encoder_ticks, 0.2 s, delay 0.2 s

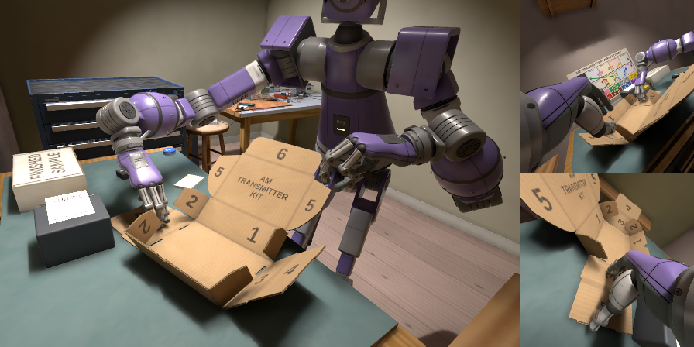R joints 74 37 -34 70 81 -86 -65, 562 -230 40, -1 -5 -100, 18 98 -5, 96, tips 15 -13 123, 21 106 124, 4 106 125, -12 107 121. L joints 23 33 13 137 74 -63 -15, 423 148 185, 35 -48 -81, -63 52 -58, 22, tips 16 -28 124, 24 -66 125, 6 -65 125, -10 -40 66. Torso joints 420. Base. Camera 917 334 419, -74 -53 -41, -60 80 5
2893,2467,1660,2842,2968,1072,1303,96,15,-13,123,21,106,124,4,106,125,-12,107,121,2304,2422,2201,3612,2888,1333,1880,22,16,-28,124,24,-66,125,6,-65,125,-10,-40,66,420,0,0,2048

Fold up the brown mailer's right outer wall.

2888,2454,1655,2802,2961,1088,1267,96,16,-13,123,21,106,124,4,106,125,-13,107,121,2358,2398,2079,3578,2765,1338,1911,11,15,-32,124,24,-59,125,6,-56,125,-10,-40,66,420,0,0,2048
